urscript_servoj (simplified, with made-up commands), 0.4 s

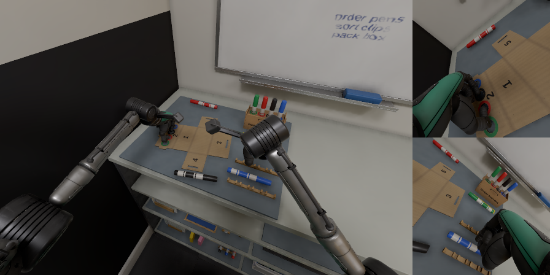R joints 26 17 -29 124 -7 -111 51, 464 -141 84, -1 0 -100, 90 -43 -1, 0, tips 21 45 80, 17 48 124, 6 44 74, -10 40 66, -22 39 60. L joints 52 17 -37 70 29 -63 13, 665 121 6, 1 0 -100, -97 26 -1, 16, tips 17 -25 106, 17 -68 107, 6 -44 75, -10 -41 66, -21 -39 60. Torso joints 236. Base. Head -2 36. Camera 145 -3 491, 72 -3 -69, -3 -100 0
right: servoj([0.4552, 0.2893, -0.5108, 2.1724, -0.1186, -1.9326, 0.8949])
right: rq_move(255)
right: set_thumb([0.021, 0.045, 0.080])
right: set_index([0.017, 0.048, 0.124])
right: set_middle([0.006, 0.044, 0.074])
right: set_ring([-0.010, 0.040, 0.066])
right: set_little([-0.022, 0.039, 0.060])
left: servoj([0.9115, 0.3023, -0.6450, 1.2184, 0.5046, -1.1019, 0.2197])
left: rq_move(213)
left: set_thumb([0.017, -0.025, 0.106])
left: set_index([0.017, -0.068, 0.107])
left: set_middle([0.006, -0.044, 0.075])
left: set_ring([-0.010, -0.041, 0.066])
left: set_little([-0.021, -0.039, 0.060])
set_torso([0.236])
set_base([0.000, 0.000, 0.0000])
set_head([-0.0352, 0.6322])

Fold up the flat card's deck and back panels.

right: servoj([0.4566, 0.2886, -0.5110, 2.1709, -0.1186, -1.9328, 0.8946])
right: set_thumb([0.021, 0.044, 0.080])
left: servoj([0.9112, 0.3016, -0.6452, 1.2109, 0.5056, -1.0983, 0.2167])
left: rq_move(231)
left: set_thumb([0.017, -0.030, 0.106])
left: set_index([0.017, -0.064, 0.108])
left: set_middle([0.006, -0.043, 0.075])
set_base([0.000, 0.000, 0.0002])
